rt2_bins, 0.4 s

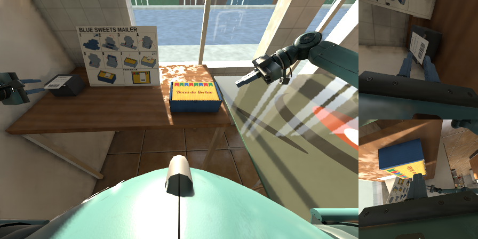R 536 -245 145, 1 76 -65, -100 1 -1, 0. L 564 617 119, 90 1 -43, -43 -1 -90, 26. Base. Head 0 49. Camera 107 0 414, 66 0 -75, 0 -100 0

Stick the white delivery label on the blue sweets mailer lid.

0 128 128 128 128 128 128 255 146 134 102 128 128 128 195 128 128 128 128 128
